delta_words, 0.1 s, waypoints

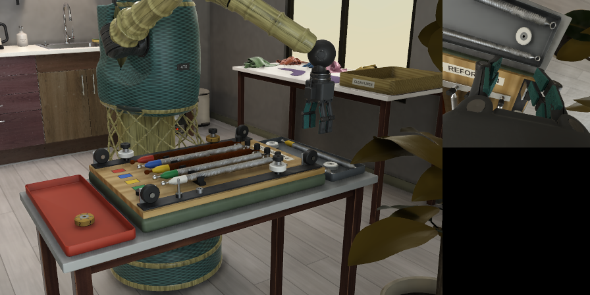R 309 390 1511, -1 100 1, 54 1 -84, 64. Base. Camera 556, 0 29 96, 100 1 0

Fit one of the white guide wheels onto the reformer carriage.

R right 55 down 19 away 30 cw 1 B500500500
